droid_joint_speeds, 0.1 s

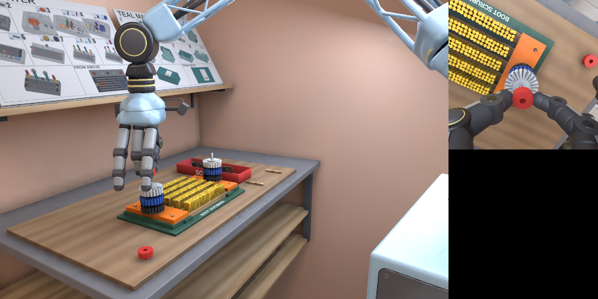R joints 27 42 55 101 -40 59 -81, 709 135 150, 0 -1 -100, -57 82 0, 23, tips 0 -25 175, 30 99 175, 0 21 177, -30 94 177. Torso joints 496. Camera 67 575 376, 66 -72 -24, -74 -67 -2

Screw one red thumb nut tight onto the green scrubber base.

[0.02, -0.01, 0.00, 0.01, 0.00, 0.00, -0.02, 0.95, 0.000, 0.000, 0.000, 0.000, 0.000, 0.000, 0.000, 0.000, 0.000, 0.000, 0.000, 0.000, 0.000]
